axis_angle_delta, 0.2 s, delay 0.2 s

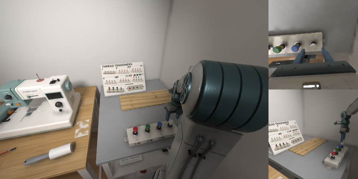R 356 -201 129, 0 0 -100, -1 -100 0, 58. Base. Camera 9 129 633, 79 -20 -57, -25 -97 0

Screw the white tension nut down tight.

position: 0.1 0.1 8.0; rotation: 0.36 0.70 0.62 0.2; gripper: 6.0
base: 0.0 0.0 0.0
